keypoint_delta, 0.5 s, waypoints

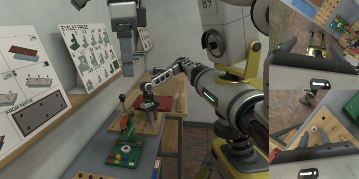R 69 548 907, 13 98 -17, -78 0 -62, 38. L -21 81 383, 0 100 0, -4 0 100, 110. Base. Camera 1429, -3 35 94, 100 8 0

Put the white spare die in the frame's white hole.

R504526495500501501499501501 L500500500 B500500500
